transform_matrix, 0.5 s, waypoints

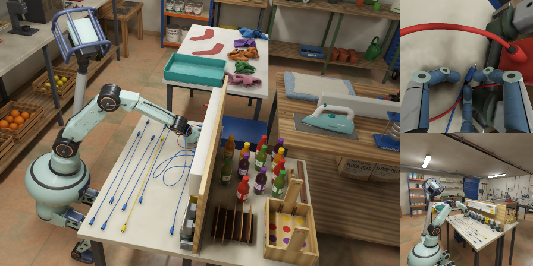R 628 236 11, 38 53 -76, 93 -19 33, 24, tips 0 -20 132, 19 10 133, -14 11 131. Base. Camera 792 -1214 1165, -9 79 -60, 98 17 8
matrix: -0.027 0.926 0.376 0.628 0.829 -0.189 0.526 0.236 0.558 0.326 -0.763 0.011; gripper: 0.024; thumb: 0.000 -0.020 0.132; index: 0.019 0.010 0.133; middle: -0.014 0.011 0.131
base: 0.000 0.000 0.000

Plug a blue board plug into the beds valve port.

matrix: -0.156 0.944 0.290 0.618 0.816 -0.042 0.576 0.236 0.556 0.327 -0.764 0.007; gripper: 0.027; index: 0.018 0.010 0.133; middle: -0.020 0.010 0.134
